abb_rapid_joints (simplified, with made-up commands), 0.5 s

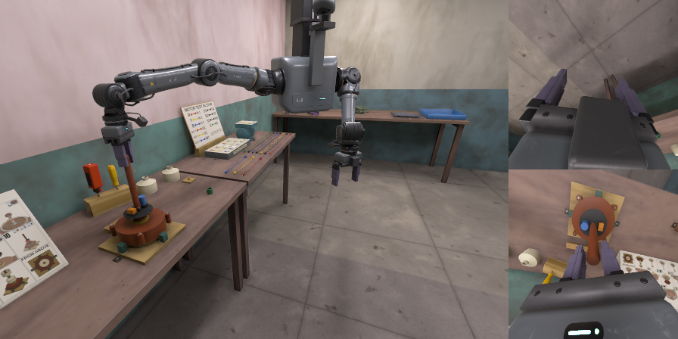R joints -61 120 -31 28 20 75 -118, 363 -856 1115, 0 0 -100, 96 -28 0, 31. L joints 24 -10 -40 89 19 -115 27, 461 -44 949, 0 0 -100, 7 -100 0, 94. Torso joints 486. Base. Camera 1197 -672 1374, -88 28 -38, 31 95 -3
T_ROB_R: MoveAbsJ [-60.7,120.3,-31.2,28.5,20.4,74.8,-118.1], v10, fine, tool0;
T_ROB_R: g_MoveTo 31.3;
T_ROB_L: MoveAbsJ [24.1,-10.0,-39.9,89.5,18.9,-115.2,27.0], v10, fine, tool0;
T_ROB_L: g_MoveTo 94.0;
Set_torso [486.1];
Set_base [0.0,0.0,0.0];

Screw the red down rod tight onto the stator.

T_ROB_R: MoveAbsJ [-63.4,118.9,-29.9,24.9,27.1,76.1,-144.7], v30, fine, tool0;
T_ROB_R: g_MoveTo 0.3;
